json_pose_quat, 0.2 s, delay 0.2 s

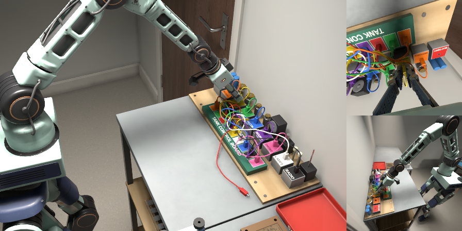R 706 94 87, 57 5 -82, -8 100 1, 11. Base. Camera 159 -909 1009, 22 71 -67, 95 -30 0
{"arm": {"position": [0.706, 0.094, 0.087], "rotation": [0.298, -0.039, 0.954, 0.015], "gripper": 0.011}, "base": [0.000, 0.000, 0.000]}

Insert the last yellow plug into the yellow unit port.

{"arm": {"position": [0.705, 0.095, 0.075], "rotation": [0.292, -0.039, 0.956, 0.014], "gripper": 0.000}}
